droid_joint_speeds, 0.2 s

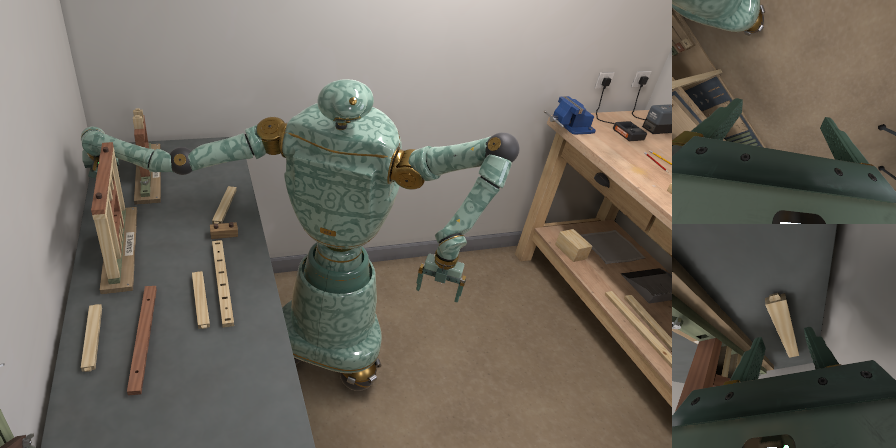R joints 74 49 60 40 -28 -113 102, 267 -823 916, -41 -28 -87, 56 -83 0, 56. L joints -2 129 -29 134 104 -38 46, 310 423 847, 0 0 -100, 1 100 0, 110. Torso joints 244. Base. Camera 1624 480 2021, -77 -24 -60, -34 94 7

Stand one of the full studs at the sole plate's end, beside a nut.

[-0.24, -0.02, 0.13, -0.06, 0.04, 0.18, 0.01, 0.49, 0.00, 0.00, 0.00, 0.00, 0.00, 0.00, 0.00, 0.00, 0.000, 0.000, 0.000, 0.00]
